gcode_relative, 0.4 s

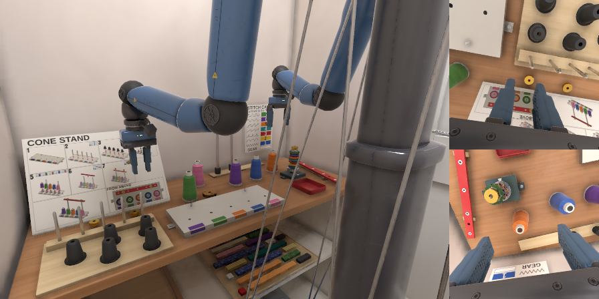R 502 -307 257, 0 0 -100, 0 100 0, 94. L 406 351 183, 1 -1 -100, -1 100 -1, 28. Base. Camera -324 498 424, 82 -51 -25, -52 -85 0

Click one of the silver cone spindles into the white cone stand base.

T2 G91 G1 X-14.5 Y13.5 Z-38.5
